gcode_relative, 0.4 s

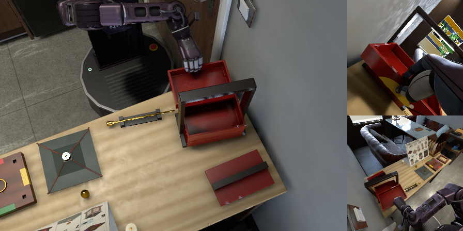R 483 163 146, 32 2 -95, 94 6 33, 0, tips 15 32 103, 18 46 105, 2 43 105, -10 41 102, -23 45 91. Base. Camera 1064 -157 1301, -36 14 -92, 38 92 0

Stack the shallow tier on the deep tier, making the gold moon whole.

G91 G1 X3.1 Y12.8 Z0.0 A0.0 B0.0 C0.0 S0.0
